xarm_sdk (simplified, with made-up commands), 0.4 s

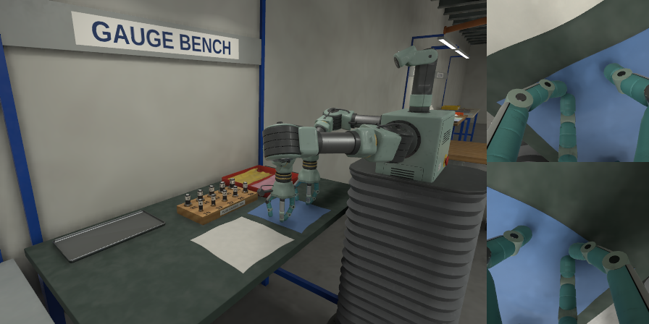R 373 106 883, -1 0 -100, -100 -3 1, 32, tips 0 -52 147, 9 5 147, -9 5 147. L 365 313 883, 0 -1 -100, 100 3 0, 32, tips 0 52 147, 9 -5 147, -9 -5 147. Base. Camera -192 1156 1372, 64 -72 -26, -75 -67 0
right.set_servo_cartesian([372.5, 106.5, 882.9, 179.6, 0.0, -88.3])
right.set_gripper_position(192)
right.move_thumb(0.0, -52.1, 146.6)
right.move_index(8.6, 5.1, 146.7)
right.move_middle(-8.7, 4.8, 146.8)
left.set_servo_cartesian([364.8, 312.6, 882.7, -179.9, 0.4, 91.6])
left.set_gripper_position(193)
left.move_thumb(0.0, 52.3, 146.8)
left.move_index(9.0, -5.0, 146.6)
left.move_middle(-8.6, -4.9, 146.5)
base.move(0.0, 0.0, 0.0)

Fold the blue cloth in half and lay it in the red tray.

right.set_servo_cartesian([372.0, 106.2, 874.1, 179.6, 0.0, -88.3])
right.set_gripper_position(191)
right.move_thumb(0.0, -52.7, 146.5)
right.move_index(9.0, 4.7, 146.4)
right.move_middle(-8.0, 4.3, 146.9)
left.set_servo_cartesian([365.6, 312.4, 873.8, -179.9, 0.4, 91.6])
left.set_gripper_position(191)
left.move_thumb(0.0, 52.6, 146.8)
left.move_index(9.0, -5.0, 146.8)
left.move_middle(-8.0, -5.0, 146.9)
